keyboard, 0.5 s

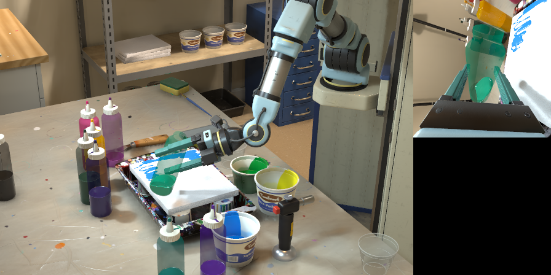R -108 859 1511, -94 33 -3, 31 92 24, 57. Camera 1786, 0 46 89, 100 0 0

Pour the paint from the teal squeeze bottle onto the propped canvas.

> a8 f2 s1 k18 e6 j2 x10
